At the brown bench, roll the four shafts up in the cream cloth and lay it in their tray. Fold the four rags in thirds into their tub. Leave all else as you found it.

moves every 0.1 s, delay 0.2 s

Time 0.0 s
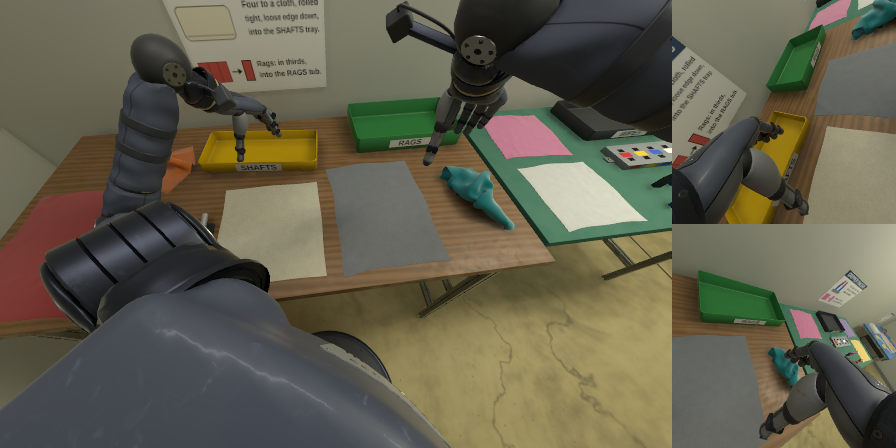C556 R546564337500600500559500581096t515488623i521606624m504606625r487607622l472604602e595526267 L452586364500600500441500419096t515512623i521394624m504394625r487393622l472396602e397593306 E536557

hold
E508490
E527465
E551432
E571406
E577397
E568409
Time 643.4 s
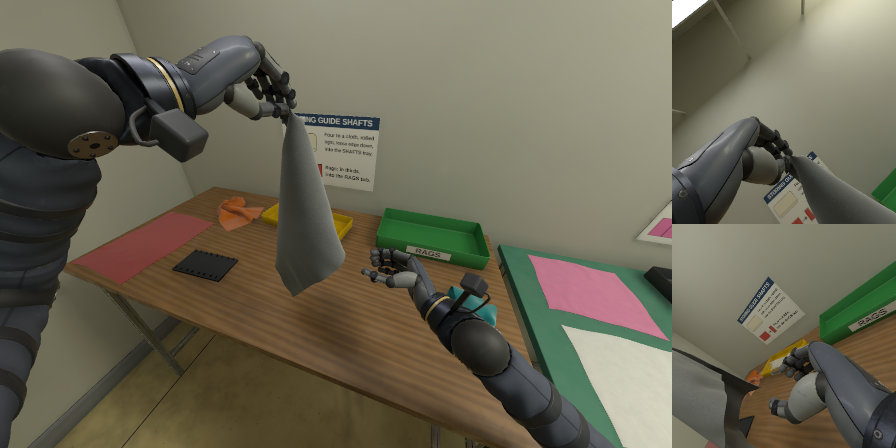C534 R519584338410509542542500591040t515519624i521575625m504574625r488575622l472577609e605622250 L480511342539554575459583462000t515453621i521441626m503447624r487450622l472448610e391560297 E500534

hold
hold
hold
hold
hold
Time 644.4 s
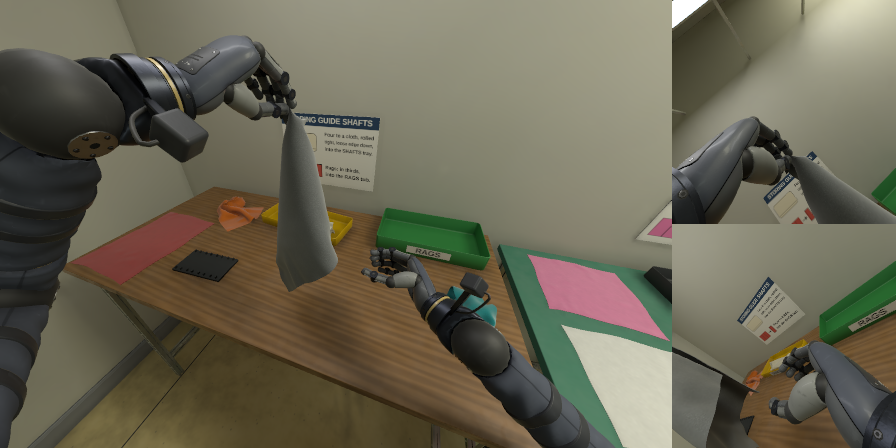C534 R519584338410509542542500591040t515519624i521575625m504574625r488575622l472577609e605622250 L480511342539554575459583462000t515453621i521441626m503447624r487450622l472448610e391560297 E500534

hold
hold
hold
hold
Re503498502
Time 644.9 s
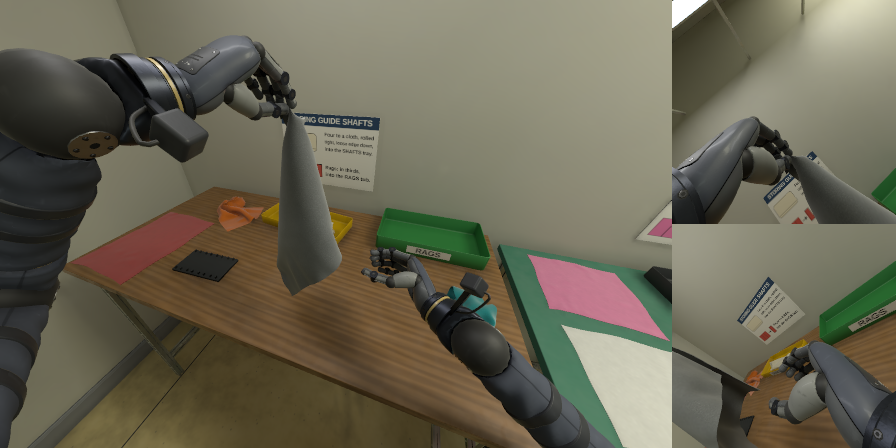C534 R519584338410509542542500591040t515519624i521575625m504574625r488575622l472577609e605622250 L480511342539554575459583462000t515453621i521441626m503447624r487450622l472448610e391560297 E500534

Re512489507
Re522478512
Re525471514
Re524469514
Re521469514
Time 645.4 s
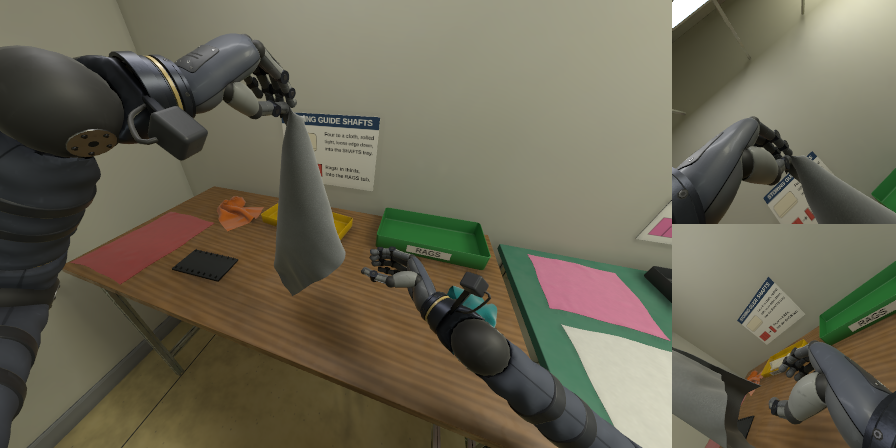C534 R519584338410509542542500591040t515519624i521575625m504574625r488575622l472577609e612614254 L480510342539554575459583462000t515453621i521441626m503447624r487450622l472448610e391559297 E500534

Re519469514
Re517469514
Re514469514
Re512470513
Re510471513
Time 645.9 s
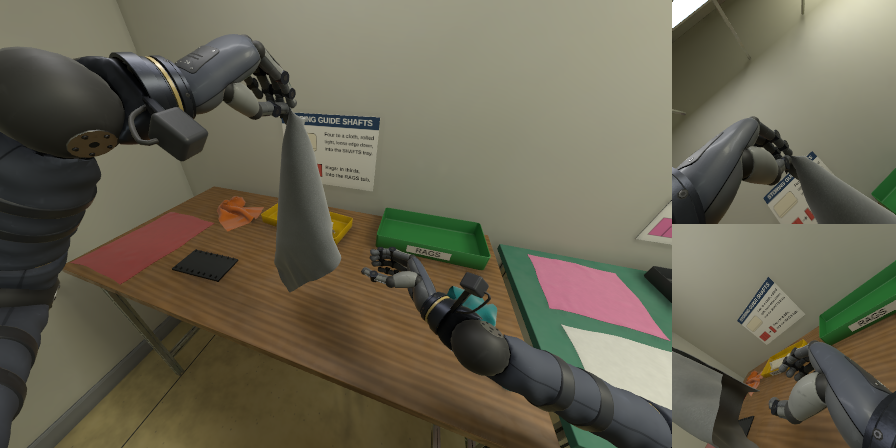C534 R519584338410509542542500591040t515519624i521575625m504574625r488575622l472577609e620601260 L480510342539553575459583462000t515453621i521441626m503447624r487450622l472448610e391560297 E500534

Re507476511
hold
hold
hold
R492499502500503500500
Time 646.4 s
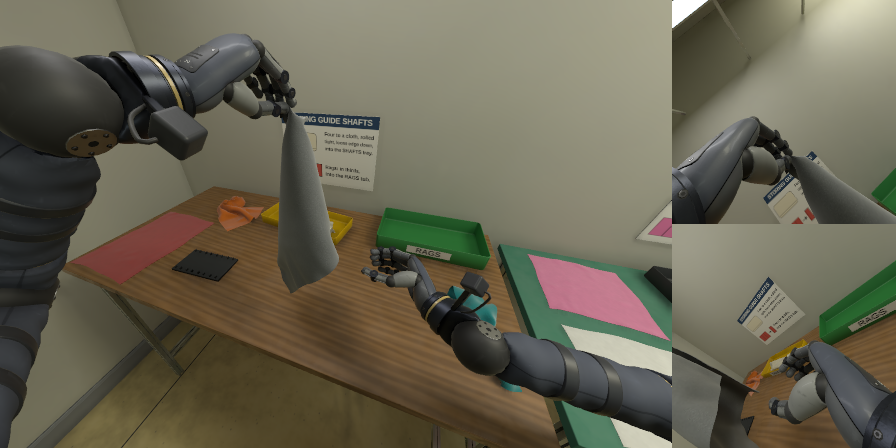C534 R519584338410509542542500591040t515519624i521575625m504574625r488575622l472577609e625588266 L480510342539554575459583462000t515453621i521441626m503447624r487450622l472448610e391559297 E500534

R485499505500506500500e479524516
R481499506500507500500e472532517
R481499506500507500500e469533515
R481499506500507500500e466533514
R482499506500507500500e464531512
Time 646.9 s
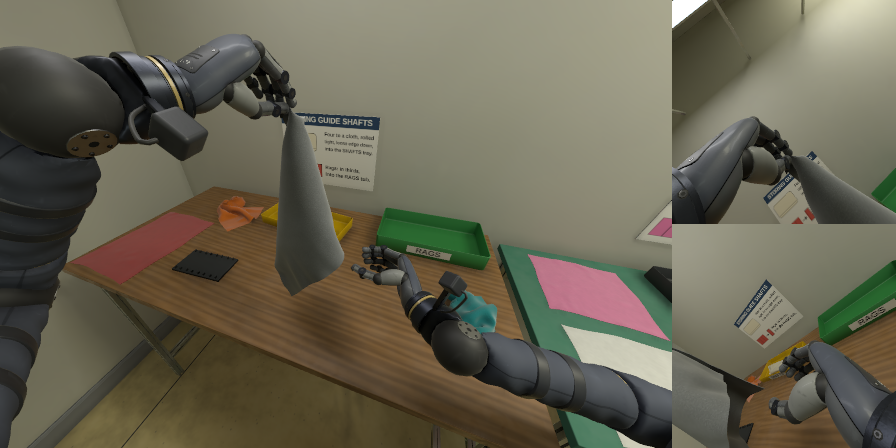C534 R512584340414509550550500586040t515519624i521575625m504574625r488575622l472577609e614600273 L480510342539554575459583462000t515453621i521441626m503447624r487450622l472448610e391560297 E500534

R482499506500508500500
R483498506500507500500
R489499503500504500500
hold
hold
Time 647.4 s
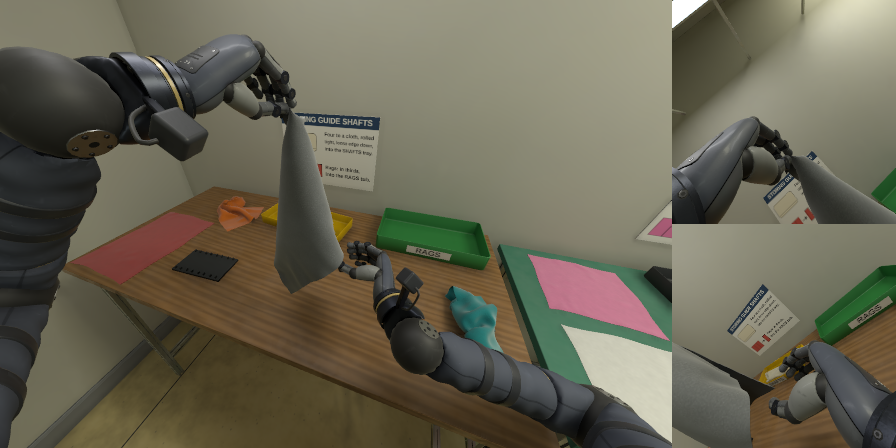C534 R504583344420509560560500580040t515519624i521575625m504574625r488575622l472577609e598611279 L480511342539554575460583462000t515453621i521441626m503447624r487450622l472448610e392560297 E500534

hold
hold
R499500500 L499500500
hold
hold
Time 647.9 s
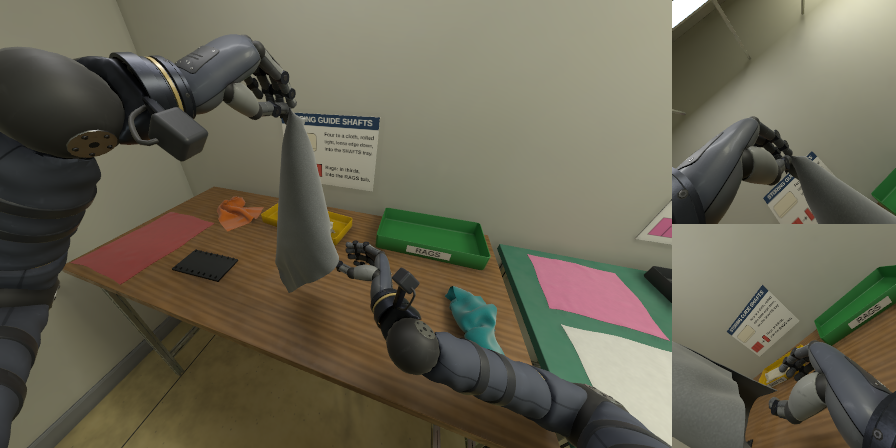C534 R504583344420509560560500580040t515519624i521575625m504574625r488575622l472577609e598611279 L480510342539554575459583462000t515453621i521441626m503447624r487450622l472448610e391560297 E500534

hold
hold
hold
hold
hold
hold
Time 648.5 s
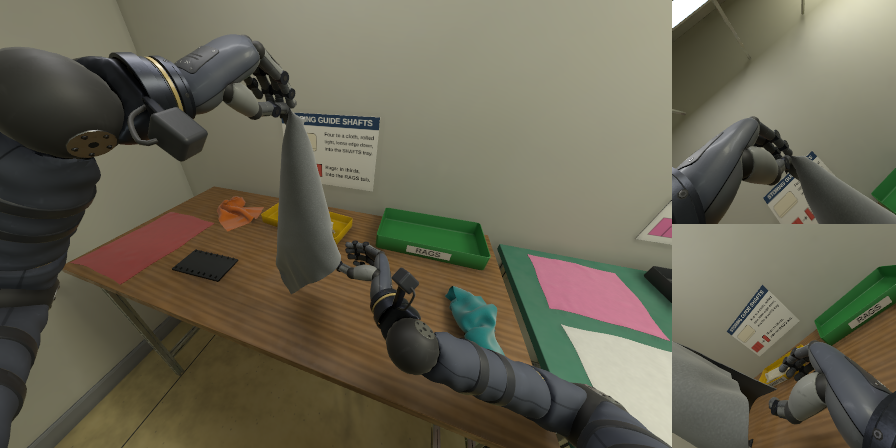C534 R504583344420509560560500580040t515519624i521575625m504574625r488575622l472577609e598611279 L480510342539554575459583462000t515453621i521441626m503447624r487450622l472448610e391560297 E500534

hold
hold
hold
R496499504498500497500
R492498508496499495500
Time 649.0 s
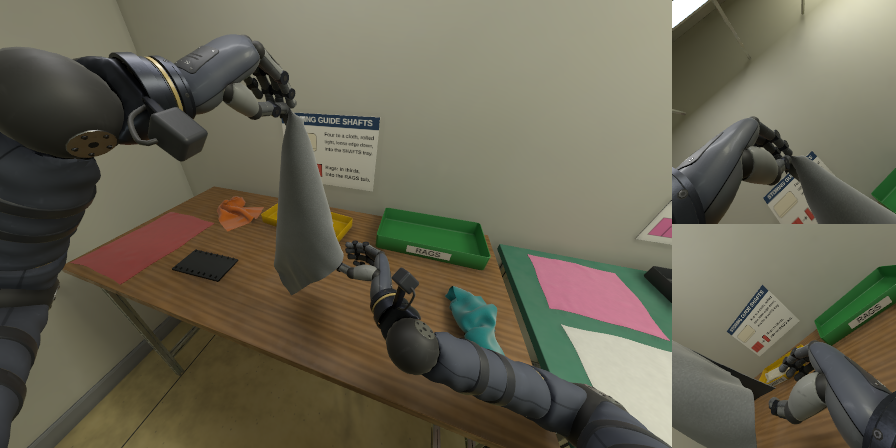C534 R504583344420509560560500580040t515519624i521575625m504574625r488575622l472577609e598611279 L480510342539554575459583462000t515453621i521441626m503447624r487450622l472448610e391560297 E500534

R489497509496498494500
R489497508495498493500
R489497508495498493500
R490497508495498493500
R490497508495498493500
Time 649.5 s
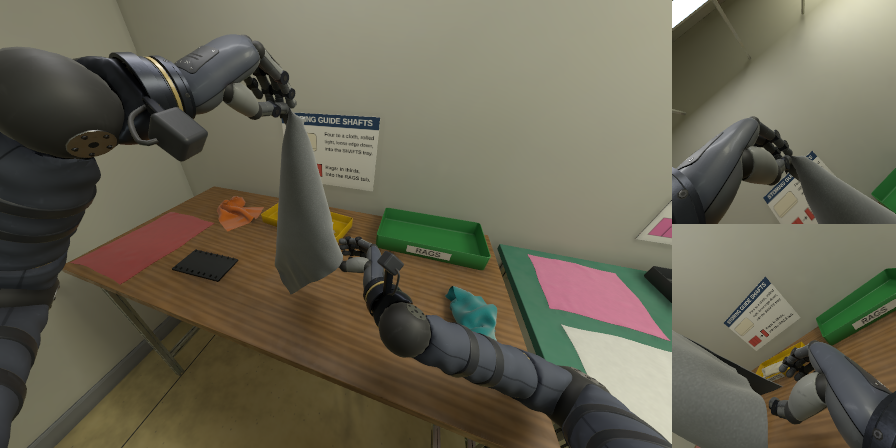C534 R499583347420521557558500581040t515519624i521575625m504574625r488575622l472577609e593607287 L480510342539554575459583462000t515453621i521441626m503447624r487450622l472448610e391560297 E500534

R490497508496499494500e490487516
R493498505497499496500
hold
hold
hold
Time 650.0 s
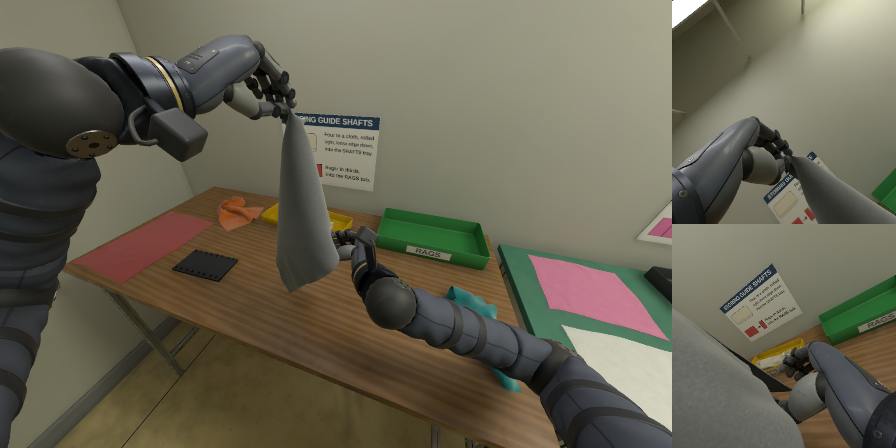C534 R495582351422533553556500583040t515519624i521575625m504574625r488575622l472577609e589602294 L480511342539554575460583462000t515453621i521441626m503447624r487450622l472448610e391560297 E500534

hold
hold
hold
Rt500504500i500497500m500496500r500496500l500495500
Rt500505500i500496500r500495500l500494500
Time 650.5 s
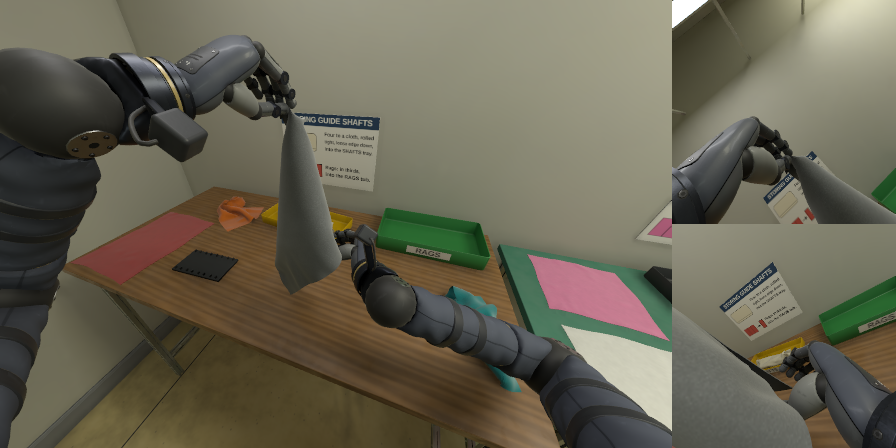C534 R495582351422533553556500583040t515519624i521575625m504574625r488575622l472577609e589602294 L480511342539554575459583462000t515453621i521441626m503447624r487450622l472448610e391560297 E500534

Ri500496500m500495500r500495500l500494500
Rt500504500i500496500m500496500r500497500
Ri500499500m500499500r500498500
Rt501513497i500494499m500497499
Rt500503499i500499500m500499500
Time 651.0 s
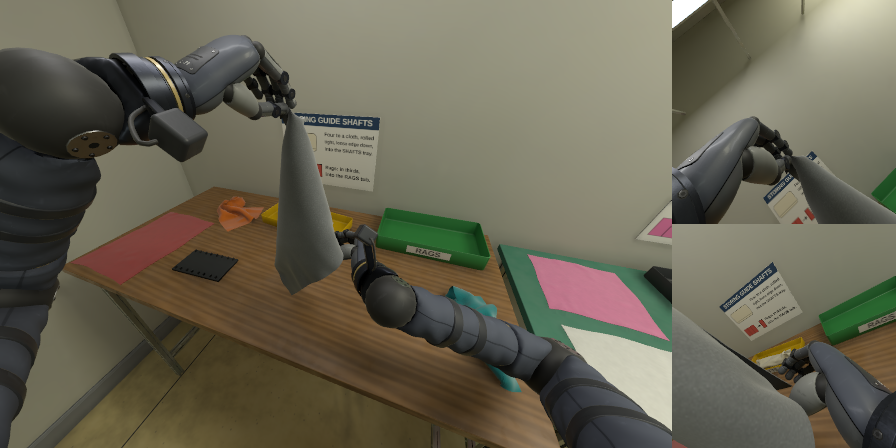C534 R495582351422533553556500583029t515525624i521569625m504568625r488569621l472571609e589602294 L480511342539554575459583462000t515453621i521441626m503447624r487450622l472448610e391560297 E500534

Rt501511497i500494499m500496499
Rt500497501i500501500m500501500r500496500l500495500
Rt500507498i500496499m500498499r500495500
Rt499497502i500498501m500497501r500495500l501495500
Rt499499502i500498501m500497501r500496500l501497500
